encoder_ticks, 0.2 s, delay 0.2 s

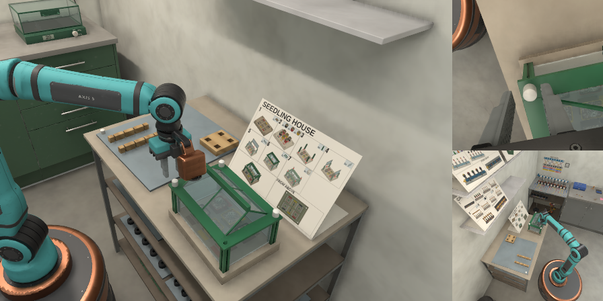R joints 49 -4 101 0 83 52, 427 -415 192, 0 0 -100, 98 -19 0, 32. Base. Camera -60 -1062 865, 60 54 -60, 69 -72 4
2601,2000,3195,2049,2997,2641,32,0,0,2048

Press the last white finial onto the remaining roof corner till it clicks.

2494,1932,3260,2049,3000,2748,32,0,0,2048
